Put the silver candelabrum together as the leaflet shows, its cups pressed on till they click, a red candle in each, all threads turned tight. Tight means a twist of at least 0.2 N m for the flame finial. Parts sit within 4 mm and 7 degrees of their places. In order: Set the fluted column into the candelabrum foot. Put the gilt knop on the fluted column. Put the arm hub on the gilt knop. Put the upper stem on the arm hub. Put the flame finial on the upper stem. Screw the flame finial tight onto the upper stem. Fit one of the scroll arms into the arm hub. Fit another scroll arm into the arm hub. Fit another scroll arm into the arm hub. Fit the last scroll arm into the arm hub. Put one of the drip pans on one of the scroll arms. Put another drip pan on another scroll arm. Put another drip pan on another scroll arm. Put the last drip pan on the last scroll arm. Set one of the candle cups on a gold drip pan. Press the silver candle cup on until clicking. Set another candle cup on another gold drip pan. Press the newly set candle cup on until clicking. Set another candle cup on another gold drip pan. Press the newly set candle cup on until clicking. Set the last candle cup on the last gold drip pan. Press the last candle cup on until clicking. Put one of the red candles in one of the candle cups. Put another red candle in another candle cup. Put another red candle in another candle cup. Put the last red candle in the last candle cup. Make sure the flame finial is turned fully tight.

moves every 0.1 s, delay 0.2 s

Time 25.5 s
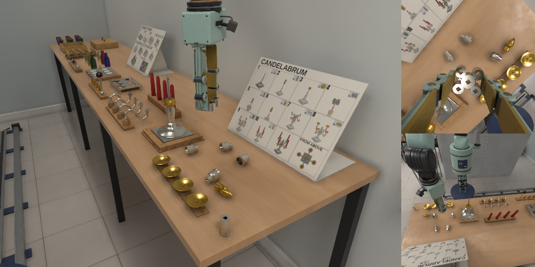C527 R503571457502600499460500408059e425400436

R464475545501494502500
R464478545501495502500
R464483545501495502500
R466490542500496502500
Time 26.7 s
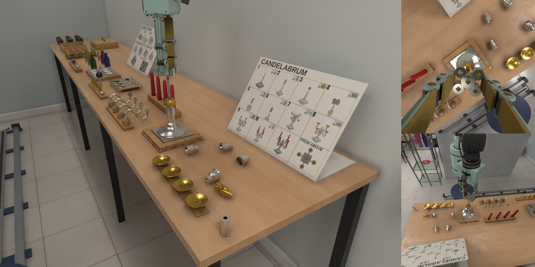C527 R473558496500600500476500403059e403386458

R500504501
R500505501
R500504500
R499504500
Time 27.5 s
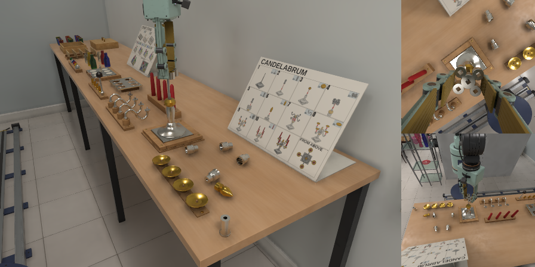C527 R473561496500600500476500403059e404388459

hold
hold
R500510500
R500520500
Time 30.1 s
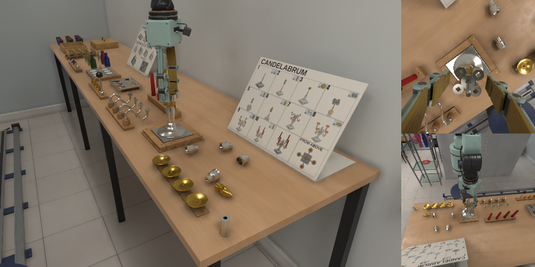C527 R473581496500600500475500403083e413400464

R524458471500512500463
R531469459500514501500
R533482450500516501500
R534496446500518501500
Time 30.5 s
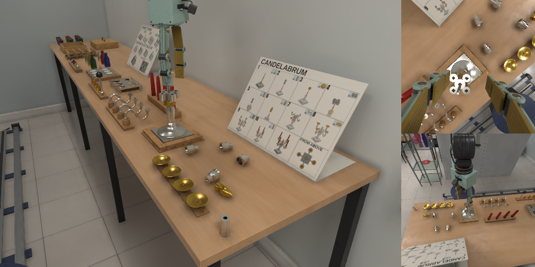C527 R480562487501600500462501408082e408390455

R532503444499519500500
R529509443499519500500
R528513442499519499500
R525517441498518499500
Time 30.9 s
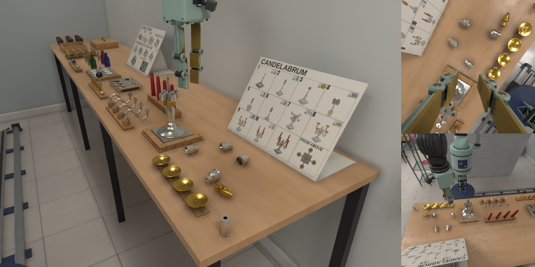C527 R494560463499600501438501422046e415390440

R523518442498516499500
R521520442499514499500
R518522442499512499500
R516524441498509498500
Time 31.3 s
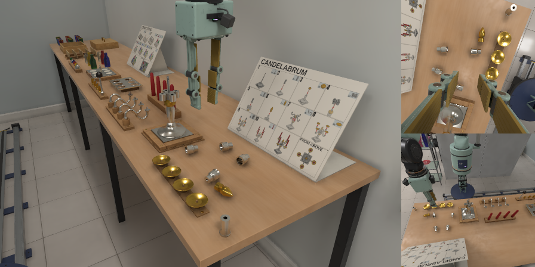C527 R503567440499600501421500438046e424396425

R515526442498506498500
R512527442
R510528442
R508530443
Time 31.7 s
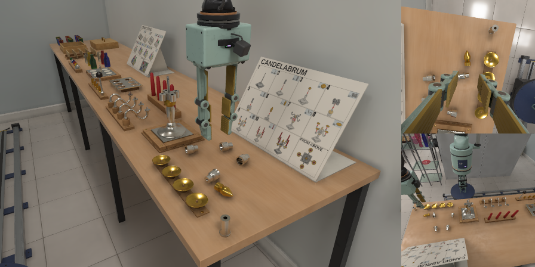C527 R510578411499600501413500451046e432404410

R505532444
R503535448
R501537454
R500533468
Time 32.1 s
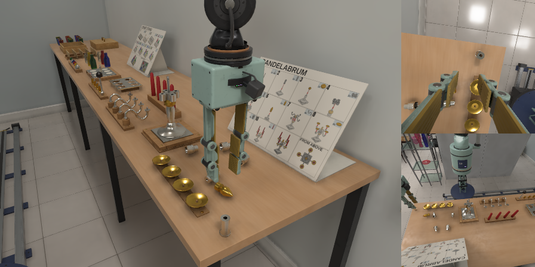C527 R513592386499600502413500451046e439414394

R500526482
R499514493
hold
hold
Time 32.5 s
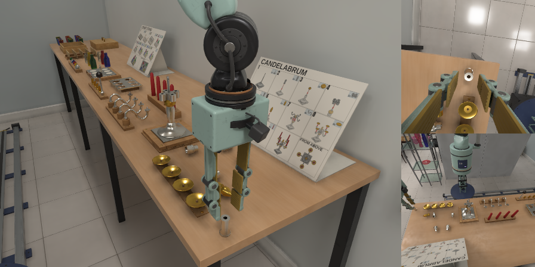C527 R513604374499600501413500451046e444424383

R500500501
hold
hold
R500507500
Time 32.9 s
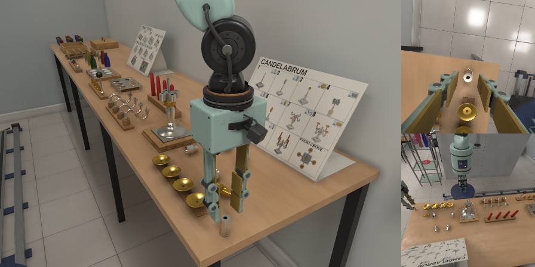C527 R513605374500600500413500450046e445424384

R500515500
R501519500
R501517500
R500513500
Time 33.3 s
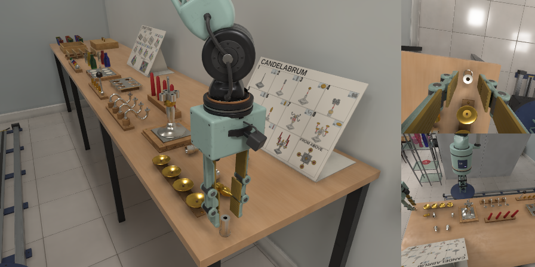C527 R513609374500600500413500450046e446427384

R499510500
R499504500
hold
hold
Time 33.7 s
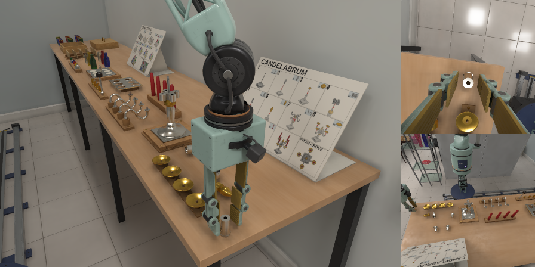C527 R513614374500600500413500450046e448431383

R500500500500500500460
R501500500500500500460
R500500500500500500460
R500500500500500500460
hold
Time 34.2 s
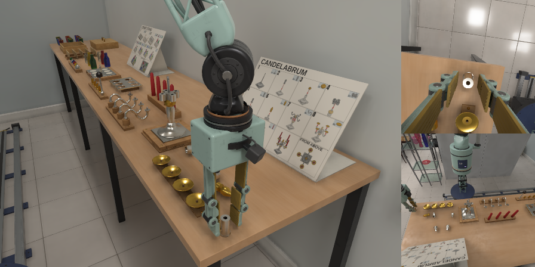C527 R513614374500600500413500450040e448431383

hold
hold
hold
R497486507
R495471515
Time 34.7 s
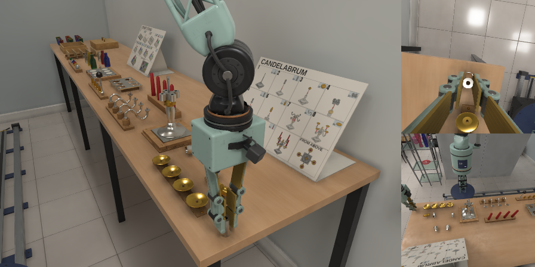C527 R513614374500600500413500450019e448431383

R490461528
R486462538
R484463546
R484464549
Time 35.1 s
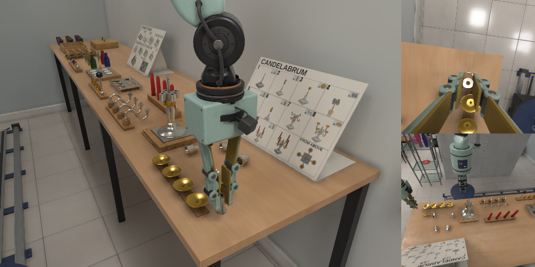C527 R510602383502600500413501451019e444422388

R483467550
R482469550
R482469551501499502500
R482471552
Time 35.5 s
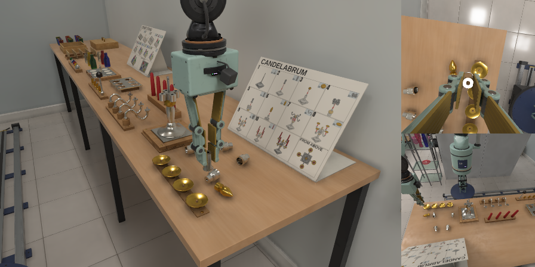C527 R503586405502600499413501451019e435407403

R481472553
R482473554
R482473554
R481474554
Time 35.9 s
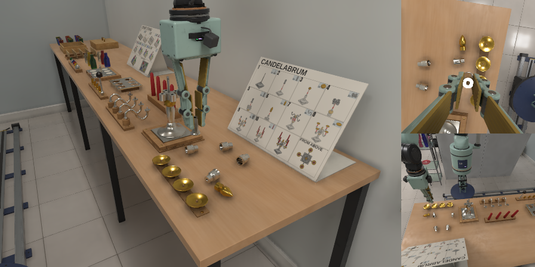C527 R495574427502600499414501450019e425396418

R481475554
R481476555502499502500
R482477555
R481478555
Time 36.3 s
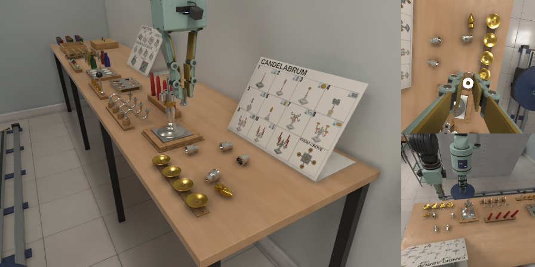C527 R487562451501600499414500450019e415388431

R481480556
R481482556
R481488555
R482494552
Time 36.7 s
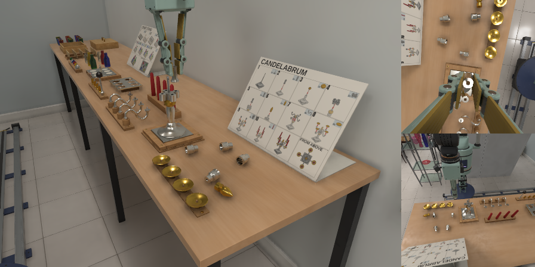C527 R480554472501600499414500449019e405383444

R488505538
R493513522
R497511509
hold
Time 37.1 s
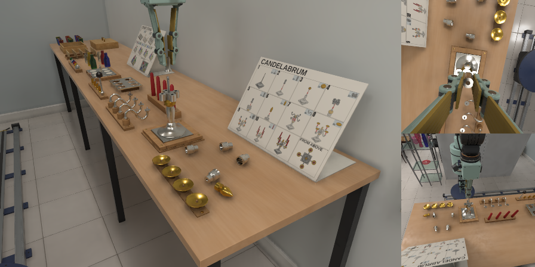C527 R473552495500600498414499449019e400383455

hold
R501500500
hold
hold
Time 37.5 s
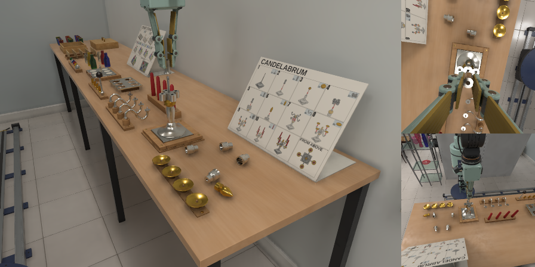C527 R473554496500600500414500449019e401384456

R500501500
R499503500
R499504501500500499500
R500505501
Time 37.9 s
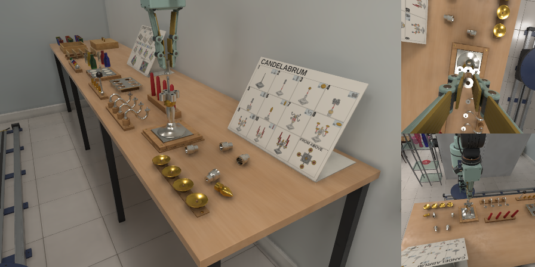C527 R473554496500600500414500449019e401384457

R500504500
R500505500
R500504500
R500504500
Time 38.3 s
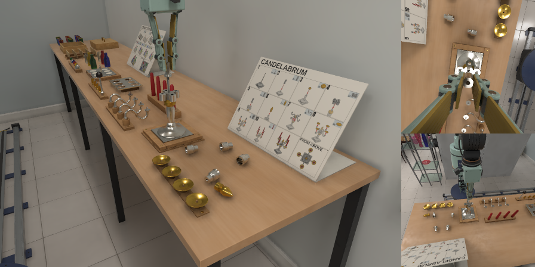C527 R473556496501600500414501449019e402385457

R500503500
hold
R500500500
hold
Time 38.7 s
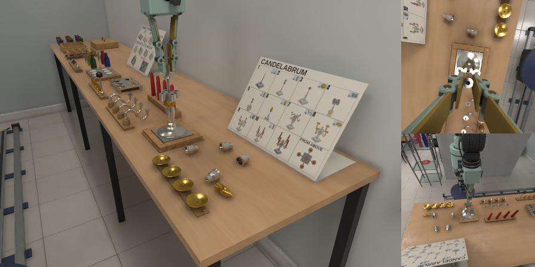C527 R473558496500600500414501449019e402386458

hold
R500510500
R500520500
R501525500
R500523500
R500517500
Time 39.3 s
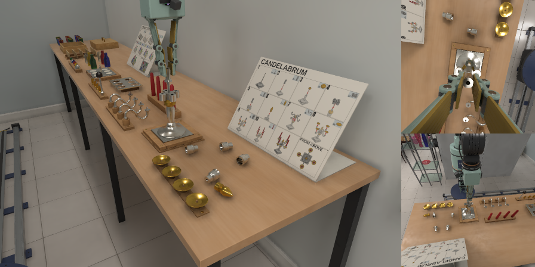C527 R473561496500600500414500449019e405388459

R499512500
R500505500
R500501500
hold
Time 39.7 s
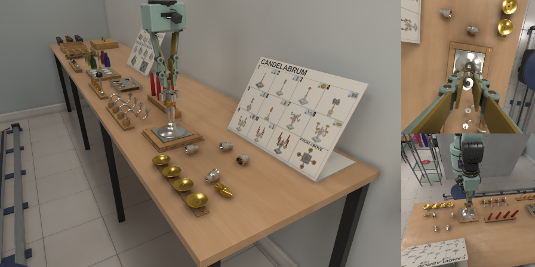C527 R473570496500600500414500449019e408393461

hold
R500501500500500500527
hold
hold
hold
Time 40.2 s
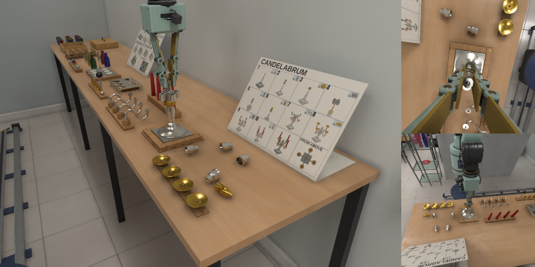C527 R473571496501600500414501449019e408393461

hold
hold
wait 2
R506491489501499501500
R513484477502499502500
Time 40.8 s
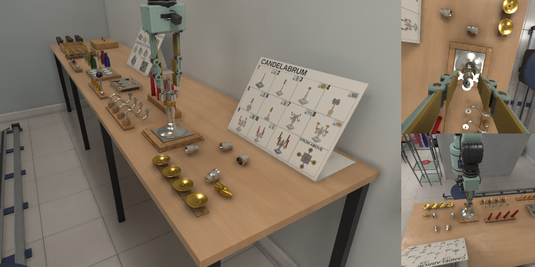C527 R473571496501600500414501449046e409393461

R521489461505499503500
R527501452507498505500
R531510446509498506500
R531513446510498507500
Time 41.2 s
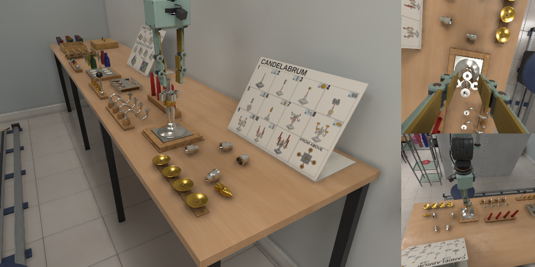C527 R478566487499600504415501448046e411391452

R530516446511498507500
R529518447511498508500
R529519447512497508500
R529521448512497508500
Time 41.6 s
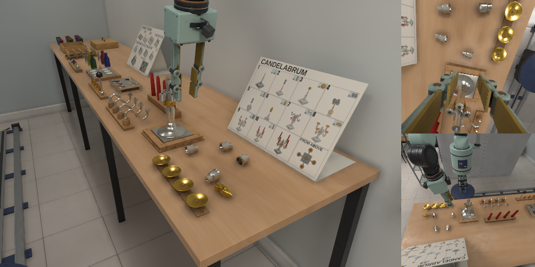C527 R491571463488598518417500445046e426399431

R529523448512498508500
R528523449512498508500
R526523452511498508500
R525524455510498507500
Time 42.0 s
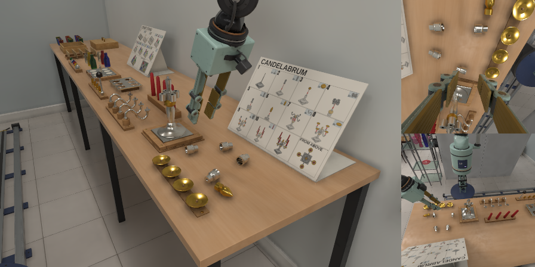C527 R501579443476592532419499441046e443419408

R523525458509498506500
R521525460508499506500
R519526463507499505500
R518529466506499504500
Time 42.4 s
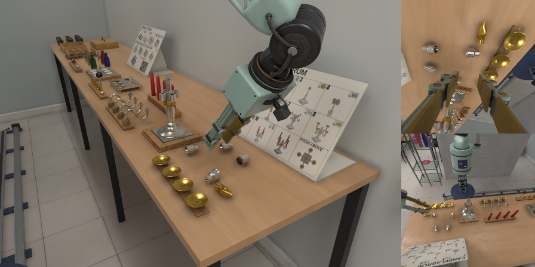C527 R514589419462580546422500437046e455446389

R516531469505499504500
R511530477503500503500
R505528488502501501500
R501519497501500500500
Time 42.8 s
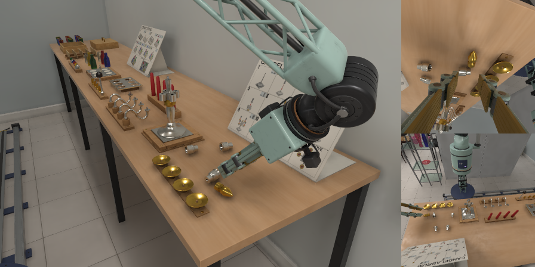C527 R522601403455572553424500435046e462476376

R500509500
hold
hold
R496507505
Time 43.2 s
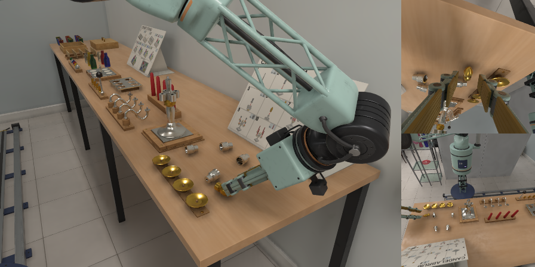C527 R523609400454570554424500435046e463488373

R492514510
R489517513
R489516513
R492512511
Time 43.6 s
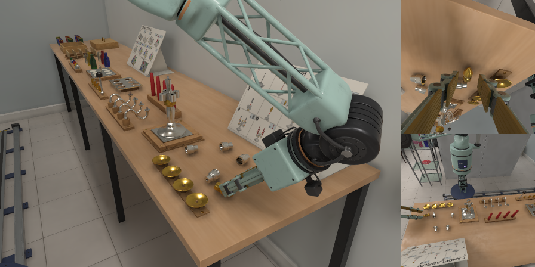C527 R521612402454571554424500435046e463487374

R495509507
hold
R499501500
hold
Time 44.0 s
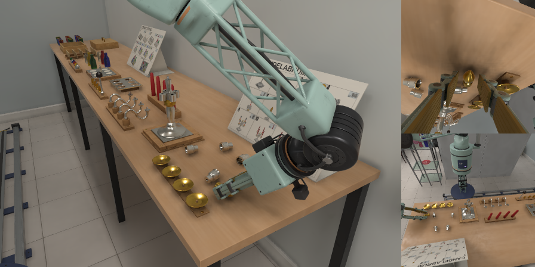C527 R518618406454571554424500435046e463487377

R500500500500501500460
R500500500500501500460
R500500500500500500460
hold
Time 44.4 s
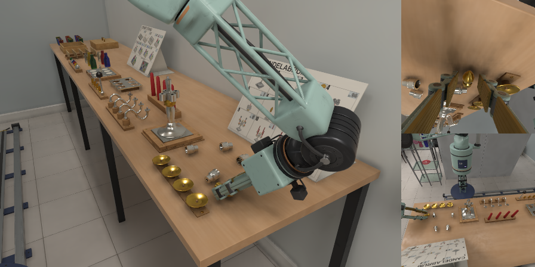C527 R517618407454571554424500435046e463486376

R500500500500500500464
hold
hold
hold
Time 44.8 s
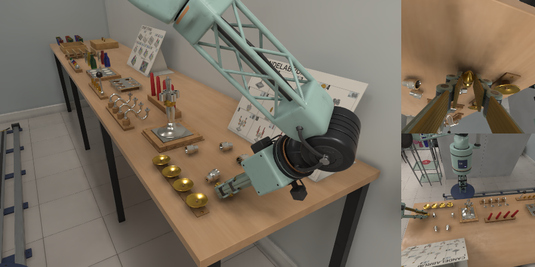C527 R517618407455571554423500436026e463486376

R497485506503496497500
R493469514506492492500
R488458523510486486500
R484456531514481482500
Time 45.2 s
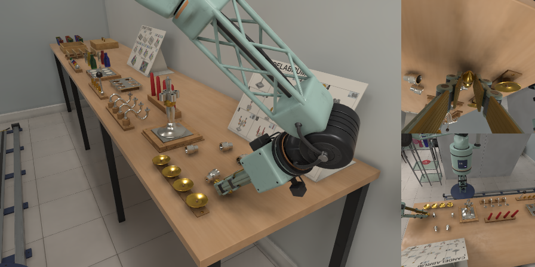C527 R516614408455570555426505433025e463484377

R482459535516478480500
R482463535517477479500
R483469532517476479500
R484472530517477479500
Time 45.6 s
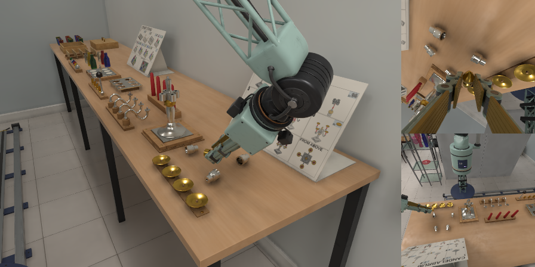C527 R509596422461572558454539420025e459457383

R484473530516477478500
R484474530516477477500
R484475530515477477500
R485476530514477476500
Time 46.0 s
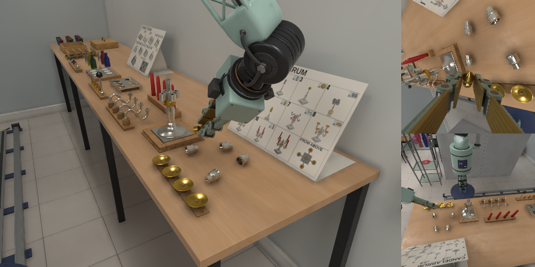C527 R503584436465571561501566425025e453440390

R484476530514477476500
R484476530513477476500
R484477531513477476500
R483476533512477475500
